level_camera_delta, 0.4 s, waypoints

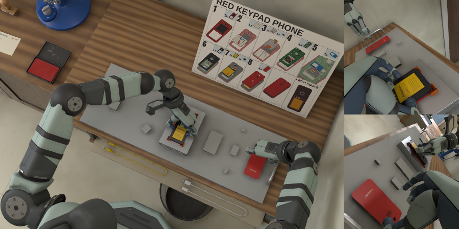R 267 1314 293, 0 100 0, -91 0 42, 39, tips 13 4 96, 13 74 97, 5 37 62, -8 34 56. L 17 1335 381, -18 92 -35, -90 -1 43, 28, tips 13 -11 91, 13 -65 91, 6 -38 53, -9 -35 47. Base. Camera 2201, -1 95 31, 100 1 0

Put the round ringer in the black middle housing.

R499500500500500500499t500500500i500500500m500500499r500500500 L500485500500500500496t500497500i500502500m500501510r501501508 B500500500
